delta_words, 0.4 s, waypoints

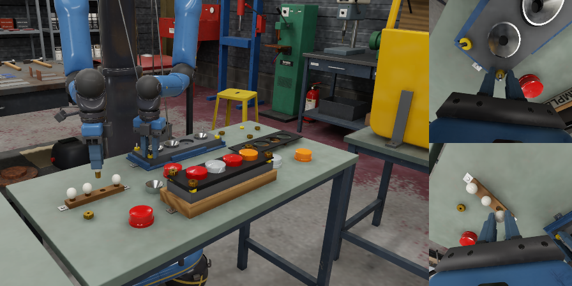R -313 426 948, 0 100 0, -14 0 99, 21. L -198 475 1143, 0 100 0, 98 0 -21, 26. Base. Camera 525, 1 35 94, 100 -3 0

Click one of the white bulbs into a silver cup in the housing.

R left 65 up 24 away 62 tipaway 0 close 9 L left 1 up 38 near 23 tipaway 0
